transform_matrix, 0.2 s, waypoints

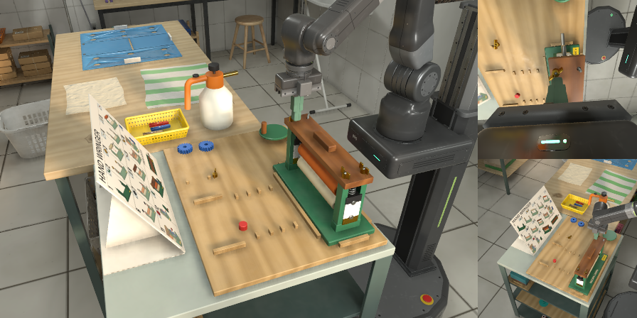R 449 44 218, -1 0 -100, -100 -2 1, 0. Base. Camera 873 911 741, -24 -79 -57, -95 30 -2
matrix: 0.025 -1.000 -0.008 0.449 -1.000 -0.025 -0.003 0.044 0.003 0.008 -1.000 0.218; gripper: 0.000
base: 0.000 0.000 0.000

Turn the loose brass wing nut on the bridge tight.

matrix: 0.026 -1.000 -0.005 0.468 -1.000 -0.026 -0.001 0.040 0.001 0.005 -1.000 0.217
